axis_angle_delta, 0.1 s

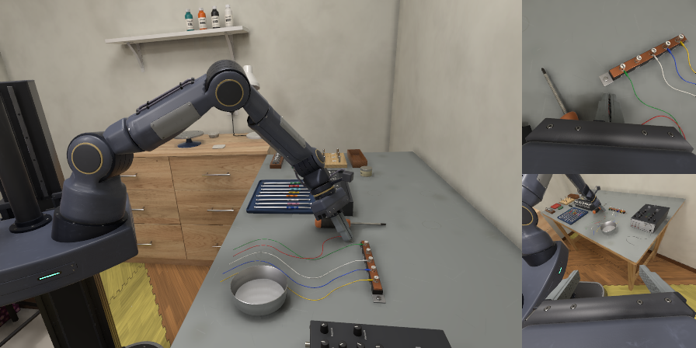R 467 -42 274, -20 80 -56, 98 16 -11, 110. L 282 750 16, 50 20 -84, 38 -93 0, 2. Camera 847 261 465, -86 38 -34, 42 90 -7

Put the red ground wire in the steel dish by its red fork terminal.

right position: 0.0 0.0 0.0; rotation: 0.65 -0.76 0.00 0.1
left position: 0.0 0.0 1.1; rotation: 0.51 -0.86 -0.07 0.1; gripper: 0.0
